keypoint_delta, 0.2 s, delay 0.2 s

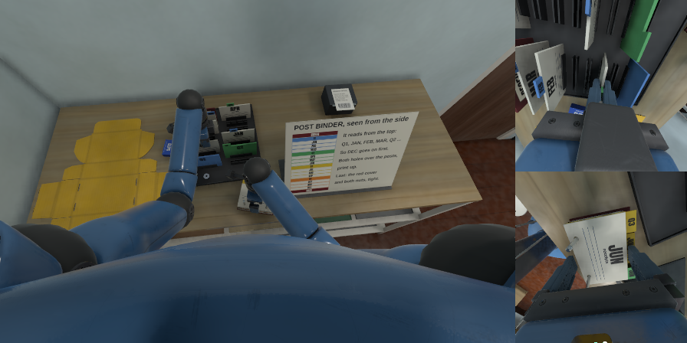R -2 803 260, 0 100 0, 16 0 99, 94. L -196 766 462, 0 100 0, 15 -1 -99, 7. Base. Head 0 66. Camera 855, 0 91 41, 100 0 0

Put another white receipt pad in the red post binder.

R506476495499500501464498504 L500458500499499507501499494 B500500500
